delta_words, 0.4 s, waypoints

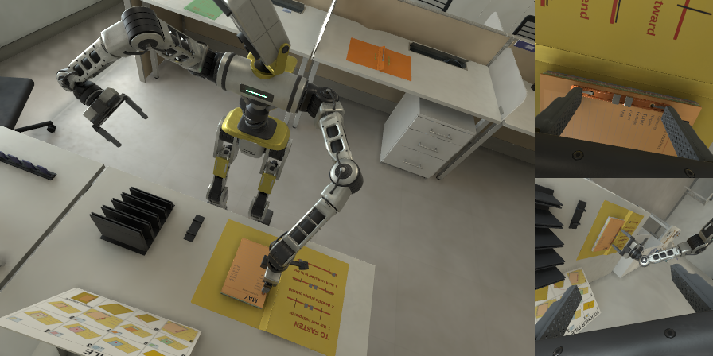R -300 730 656, 79 45 -41, 61 -58 54, 110. L 188 1020 325, 0 100 0, -31 0 -95, 98. Base. Camera 1064, 14 80 58, 98 -17 0

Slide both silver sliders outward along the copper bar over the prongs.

R right 0 L down 2 tipaway 0 close 40 B500500500
